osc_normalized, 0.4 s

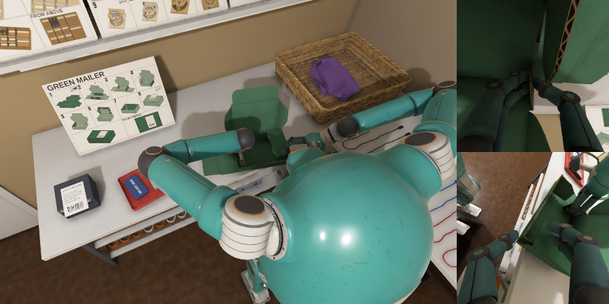R 312 -99 75, 21 69 -70, 73 36 58, 46, tips 0 -32 146, 12 31 147, -12 31 147. L 454 78 37, 48 -7 -88, 15 99 0, 0, tips 0 6 144, 12 -8 146, -12 -7 145. Base. Camera -119 346 936, 52 -22 -83, -37 -93 2

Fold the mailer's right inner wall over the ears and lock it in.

[0.059, 0.017, -0.017, 0.221, -0.031, -0.219, 0.28, 0.000, 0.000, 0.000, 0.000, 0.000, 0.000, 0.000, 0.000, 0.000, 0.000, 0.000, 0.000, 0.000, 0.000, 0.000, 1.00, 0.000, 0.000, 0.000, 0.000, 0.000, 0.000, 0.000, 0.000, 0.000, 0.000, 0.000, 0.000]
